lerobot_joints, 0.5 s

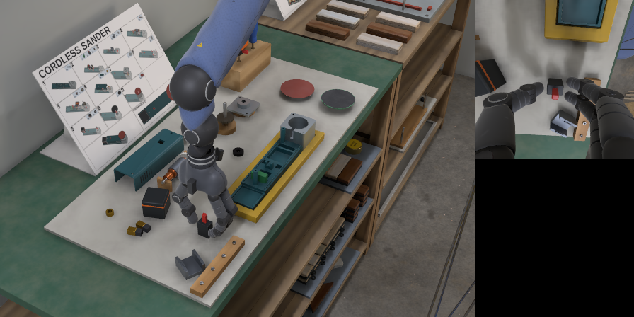R joints 81 11 -111 85 -67 -7 3, 734 72 51, 0 0 -100, -95 32 0, 40, tips 0 -32 176, 15 31 178, -15 30 178. Torso joints 926. Base. Camera 438 1167 1158, 15 -76 -63, -98 -19 0
{"j1.pos": 81.1, "j2.pos": 10.5, "j3.pos": -110.8, "j4.pos": 85.1, "j5.pos": -66.9, "j6.pos": -7.1, "j7.pos": 3.5, "grip.pos": 26, "thumb_x.pos": 0.0, "thumb_y.pos": -32.2, "thumb_z.pos": 176.2, "index_x.pos": 15.2, "index_y.pos": 30.8, "index_z.pos": 177.8, "middle_x.pos": -15.2, "middle_y.pos": 30.2, "middle_z.pos": 178.0, "t1.pos": 926.0, "forward.pos": 0.0, "left.pos": 0.0, "turn_left.pos": 0.0}

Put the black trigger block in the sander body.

{"j1.pos": 81.1, "j2.pos": 10.6, "j3.pos": -110.8, "j4.pos": 85.2, "j5.pos": -66.9, "j6.pos": -7.1, "j7.pos": 3.5, "grip.pos": 19, "thumb_x.pos": 0.0, "thumb_y.pos": -26.5, "thumb_z.pos": 176.2, "index_x.pos": 15.2, "index_y.pos": 25.1, "index_z.pos": 177.8, "middle_x.pos": -15.2, "middle_y.pos": 23.3, "middle_z.pos": 178.1, "t1.pos": 926.0, "forward.pos": 0.0, "left.pos": 0.0, "turn_left.pos": 0.0}
